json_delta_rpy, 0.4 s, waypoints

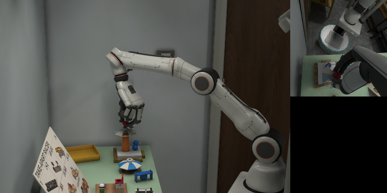R 699 -1 934, 34 -3 -94, -93 14 -34, 23, tips 22 44 176, 34 87 178, 8 89 178, -14 57 90, -30 56 81. Camera -198 1708 1581, 41 -87 -26, -90 -43 1

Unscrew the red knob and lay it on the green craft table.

{"arm": {"position": {"x": -0.4, "y": -1.1, "z": 0.0}, "rotation": {"roll": -0.6, "pitch": -0.2, "yaw": 46.3}, "grip": 0.05, "thumb": {"thumb_x": 0.9, "thumb_y": 17.4, "thumb_z": -5.1}, "index": {"index_x": -1.5, "index_y": -7.5, "index_z": -2.0}, "middle": {"middle_x": 0.0, "middle_y": -7.5, "middle_z": -3.0}, "ring": {"ring_x": 0.1, "ring_y": 1.0, "ring_z": -6.6}, "little": {"little_x": 0.1, "little_y": 1.7, "little_z": -5.4}}}
